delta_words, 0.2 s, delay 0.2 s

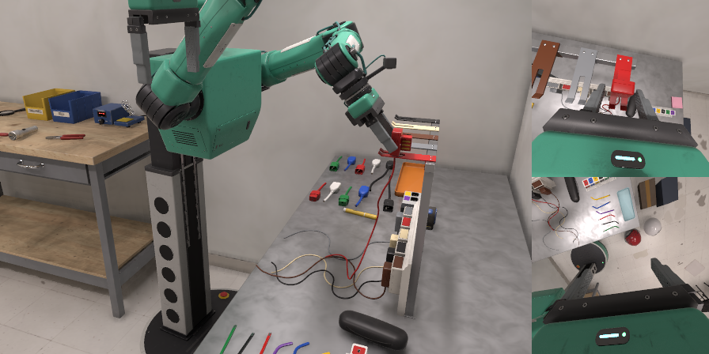R -155 115 738, 0 100 0, -48 0 -88, 110. L 275 305 939, 60 77 -23, -36 0 -93, 56. Base. Camera 1535, 0 38 92, 100 1 0

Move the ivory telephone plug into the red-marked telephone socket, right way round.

R right 0 tipaway 0 L left 8 up 1 away 3 tipaway 0 B500500500
